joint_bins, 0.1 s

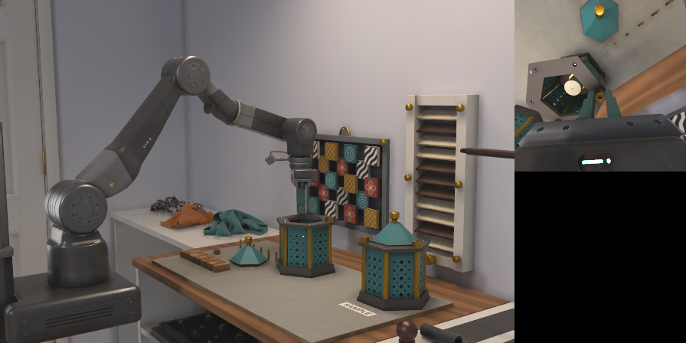R joints -3 52 56 0 72 -146, 700 -28 991, 0 0 -100, 50 87 0, 19. Torso joints 484. Base. Camera -364 -1486 1325, 53 84 -12, 85 -53 -1

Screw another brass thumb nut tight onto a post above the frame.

128 127 129 128 127 171 20 128 128 128 128
